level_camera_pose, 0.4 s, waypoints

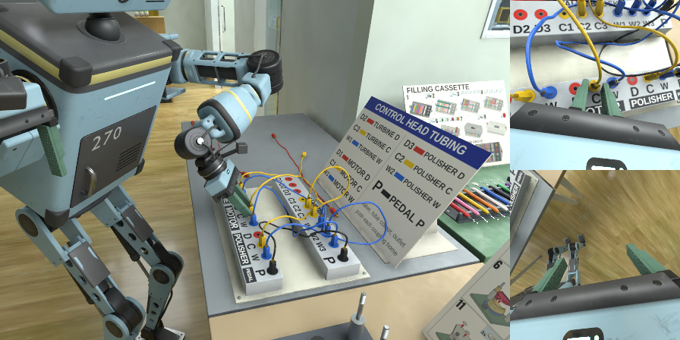R -299 213 353, 0 100 0, -37 0 -93, 110. L -17 464 675, 59 80 -7, -11 0 -99, 23. Base. Camera 525, 0 47 88, 100 -1 0
R425553338500600500463500407110 L496616419559580493489500401023 B500500500

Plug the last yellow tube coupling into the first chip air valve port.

L492609420558581493487501401023
